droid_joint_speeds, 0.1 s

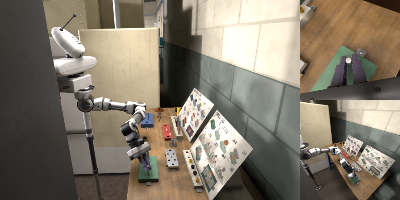R joints -27 79 89 113 133 73 -59, 758 -297 63, 56 -32 -77, -50 -87 0, 11. Torso joints 633. Camera 1011 -1083 699, -27 91 -32, 96 28 -3

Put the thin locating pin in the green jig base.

[-0.01, -0.03, 0.04, -0.01, 0.05, -0.03, -0.01, 1.00, 0.000]
